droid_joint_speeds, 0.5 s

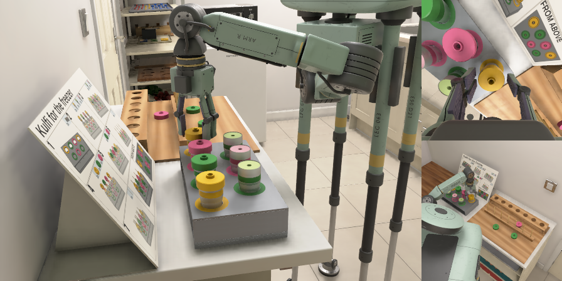R joints -50 108 71 98 69 106 109, 701 -20 978, 0 0 -100, 30 -96 0, 63. Torso joints 577. Base. Camera 1230 656 1296, -60 -71 -37, -75 66 -4

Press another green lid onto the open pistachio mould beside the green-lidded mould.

[0.01, 0.06, -0.06, -0.04, -0.06, 0.06, -0.01, 0.48, 0.000, 0.000, 0.000, 0.000]
